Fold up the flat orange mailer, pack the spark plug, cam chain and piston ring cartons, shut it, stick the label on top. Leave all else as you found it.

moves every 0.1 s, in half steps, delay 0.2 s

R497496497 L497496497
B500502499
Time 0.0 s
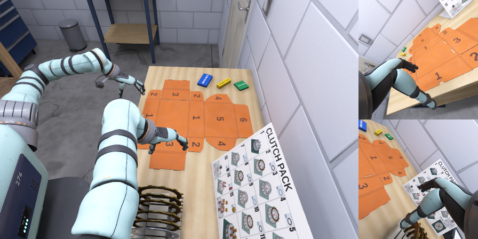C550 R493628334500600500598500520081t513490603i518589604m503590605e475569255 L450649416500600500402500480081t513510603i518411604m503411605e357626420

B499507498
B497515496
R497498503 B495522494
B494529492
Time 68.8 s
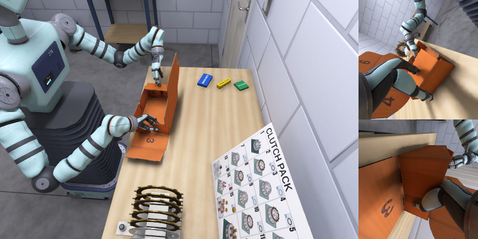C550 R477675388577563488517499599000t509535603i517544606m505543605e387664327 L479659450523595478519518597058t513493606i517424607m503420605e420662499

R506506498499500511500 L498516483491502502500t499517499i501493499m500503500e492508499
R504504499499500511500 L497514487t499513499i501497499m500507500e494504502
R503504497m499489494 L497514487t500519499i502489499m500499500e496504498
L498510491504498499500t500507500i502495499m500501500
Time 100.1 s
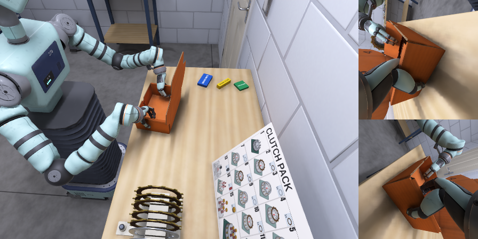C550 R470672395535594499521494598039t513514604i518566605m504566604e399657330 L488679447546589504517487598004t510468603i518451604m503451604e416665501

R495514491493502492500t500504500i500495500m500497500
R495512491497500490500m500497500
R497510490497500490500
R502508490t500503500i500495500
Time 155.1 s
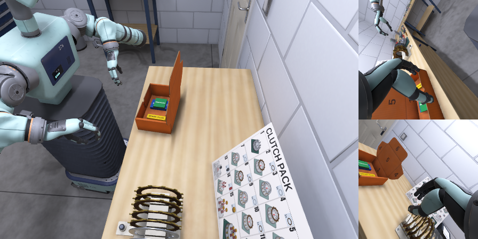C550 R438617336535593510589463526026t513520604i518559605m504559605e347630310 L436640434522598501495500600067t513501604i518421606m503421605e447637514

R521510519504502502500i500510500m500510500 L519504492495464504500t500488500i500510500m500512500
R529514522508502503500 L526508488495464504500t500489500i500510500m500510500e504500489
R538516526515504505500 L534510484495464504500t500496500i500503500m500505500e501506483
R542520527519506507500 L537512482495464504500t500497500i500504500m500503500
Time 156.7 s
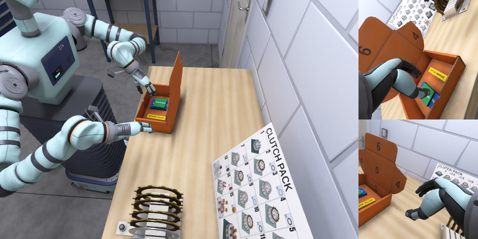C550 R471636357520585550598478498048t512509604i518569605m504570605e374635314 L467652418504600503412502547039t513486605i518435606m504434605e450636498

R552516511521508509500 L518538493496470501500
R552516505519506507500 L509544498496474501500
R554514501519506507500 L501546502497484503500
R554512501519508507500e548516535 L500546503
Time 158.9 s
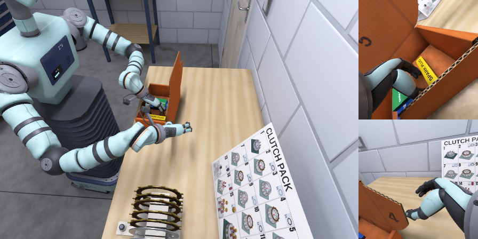C550 R502647372515562577598500481048t512509604i518569605m504570605e403643333 L473680415500600499402500519039t512487605i517435605m504435605e444647493

hold
R477498504
R455498509
R448500516 Lm499498501
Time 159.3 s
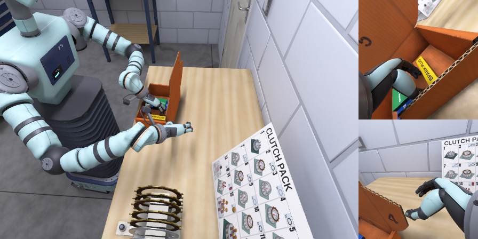C550 R502647372515562577598500481048t512509604i518569605m504570605e403643334 L473680415500600499402500519039t513487604i518435605m504435605e444647493

R452504520
R460506524t501499500
R469506529 Lt501500501
R478504532t501496501
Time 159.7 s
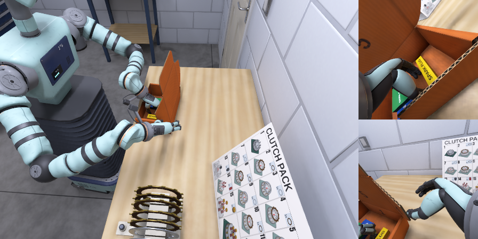C550 R491648375516562577598500481046t512511604i518569605m504570605e395646329 L473680415500600500402500519039t512487604i518435605m503435605e444647494

R482504534 Lm500497501
R489502536t502496501 Li500499501
R494500536t501499500i500498500m500498500 Lm500497502
R500498537t501505500i500497500
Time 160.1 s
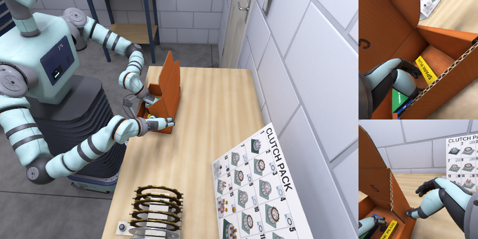C550 R486649381515562577598500481046t512511605i518569605m504570605e391648328 L473680415500600500402500519039t512487604i518435605m503435605e444647493

R504494536t501511498i500493499m500496499
R509494532t501518497i500489499m500494499
R513494528t501516497i500489499m500493499 Lt502501501m500497501
R515494527t502516496i500488498m500494499
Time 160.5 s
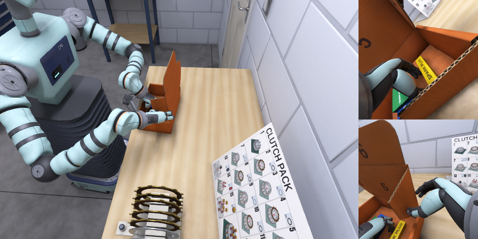C550 R486649389515562577598500481037t512516604i518566605m504567605e393649330 L473680415501600499402501519039t512486605i518435606m503435605e444647493

R516494525
R515494521t503513497i500488498m500493499 Li500498500
R513494518t502510497m500494499
R513494515t502509498i500490498m500494500
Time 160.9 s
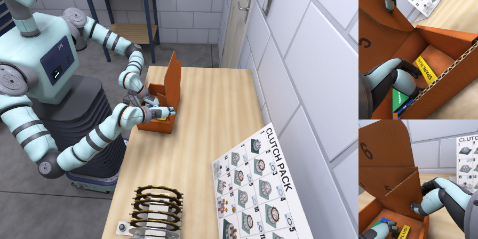C550 R489648393515562577598500481018t512529602i518558604m504560604e397649333 L473680415500600500402500519039t512486605i518435606m503435605e444647493

R513494512t503509497i499490497m500495499
R512494511t503509498m500495500 Lt502502500i500498500
R509496508t503509497i500493498 Lm500496501
R508496506i500493499m500497500
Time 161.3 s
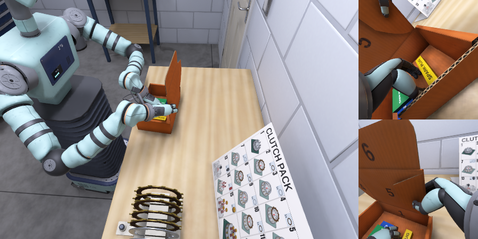C550 R491647396515562577598500481004t511535601i517550603m504553603e400649335 L473680415500600500402500519039t512486605i518435606m503435605e444647493

R509496508t503509497i500492498m500497499 Li500498500
R508496509m500496499
R508498509t504510497i500491497m500496499e506506510 Lt503502500
R508498509 Li501498500m501496501
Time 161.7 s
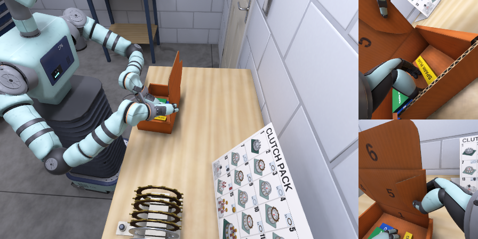C550 R493647396515562577598500481003t511535601i517550604m504551603e402648336 L473680415500600500402500519039t512486604i518435605m503435605e444647494

R508498509t504511496m500496499
Rt504512496i500491497
hold
Li500499500
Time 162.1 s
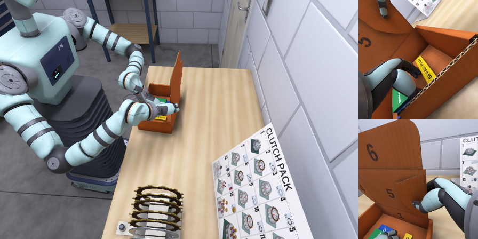C550 R494647396515562577598500481002t511535602i517549604m503550604e403649337 L473680415501600500402501519040t513486604i518434605m503434605e444647494

hold
Lt503503501i501500500
Rt503509497i500493498 Li500501500m500498501
R500498506t501503499i500497499m500499499
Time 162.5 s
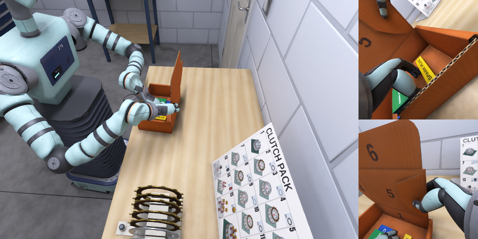C550 R494647396515562577598500481002t511535602i518550604m503550604e403649337 L473680415501600500402501519040t513486604i518433605m504433605e444647494

R498498501t500499500i500501500m500501500 L497516503t503508501i500497500m500495501
R496498493t500499500i500501500m500501500 L500496503t503509501i500496500m500493501
R493498482 L506470500498500501500t503510501i500495500
R488498471 L513432500490500501500t500505500i500497500
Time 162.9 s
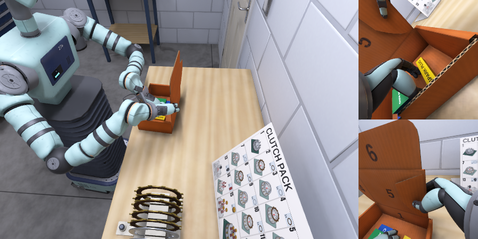C550 R493647396515562577598500481004t510534602i518551605m503551604e402649337 L473680415500600500402500519041t513487604i518433605m504433605e444647494

R483496462t500499500i500502500m500502500 L513404500483500502500t498499500i500500501m500501500
R481496456t500489500i500509500m500509500 L514398501479500503500t498497499i500501500m500503499
R480496452t501493501i500505500m500505500 L516400507475500505500
R478498450t501488501i500508500m500508500 L522414529474500507500
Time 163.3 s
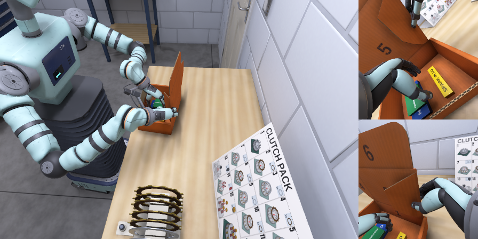C550 R491647389515562577598500481010t511531603i518554605m503554605e399648333 L477665414498600491402500519053t514494605i518429605m504428606e446643494

R472500455497500500500t502494501i500503500m500503500 L528434555474500504500t499499500
R450498482484500503500t501490501i500508501m500507501 L529462580474500504500
R427496510471500506500i500505500 L529484599473500505500
R407494524467500507500i500503500m500503500e467472468 L527492606473500505500
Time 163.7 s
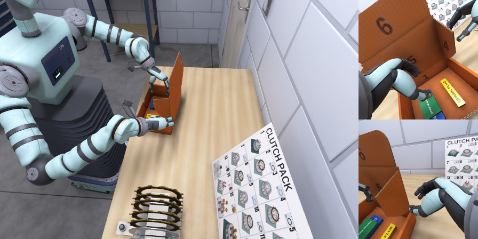C550 R486647378515563576598500481029t512520604i518561605m503561605e392647327 L482649421495596472402500519049t513492604i518430605m504430605e448639503

R398496529467500507500m500501500 L527494606475500505500
R402498536464500507500 L528494603475500505500
R417504550465498509500 L529496602475500505500
R457506573465498509500 L531496600475500505500
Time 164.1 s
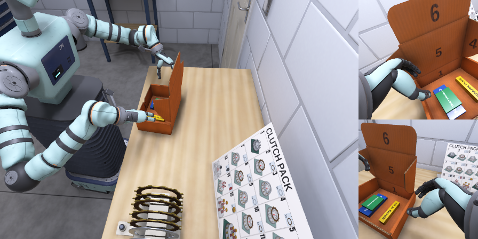C550 R466647383512580558598499480039t512514605i518565605m503565605e383641319 L488647443491588454402500519049t513491604i518430605m504430605e441643525

R500508595465500509500e620482560 L534496598473498505500e454520548
R529510604464500507500 L549498582473498505500e473520521
R543512600464498507500 L568500558475500505500e498512491
R555522582466498506500 L584502521475500505500
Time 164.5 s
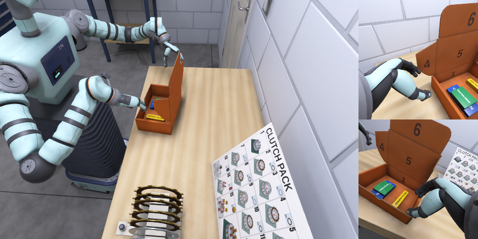C550 R459650399507593535598500480039t512514605i518565605m503565605e397634323 L496646464488576437402500519049t513491604i518430605m504430605e430647540

R560536564466500506500 L588502485477500504500
R544562539470500505500 L576504456483500502500
R521586516475500505500 L557504438
R507598502486500502500 L522502434499498498500
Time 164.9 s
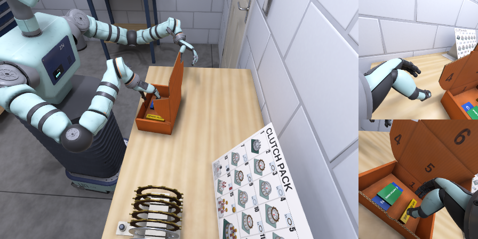C550 R472657415502600509598500481039t512514605i518565605m503565605e420630345 L514646467484563424402500520049t513491604i518430605m504430605e434648533

R500594497 L492498441
R497574497 L484496463
R497552500
R497526500 L497498497
